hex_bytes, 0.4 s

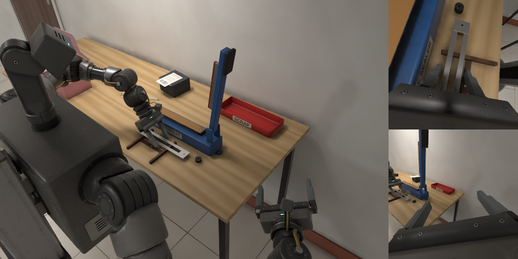R 190 654 540, 18 7 98, 94 -32 -15, 110. L -192 880 1006, 43 82 -37, -65 0 -76, 54. Base. Camera 1683, -4 64 77, 100 6 0

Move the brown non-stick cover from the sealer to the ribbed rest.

8008008008008008000008B57E07037FB8057FE8A7800800800
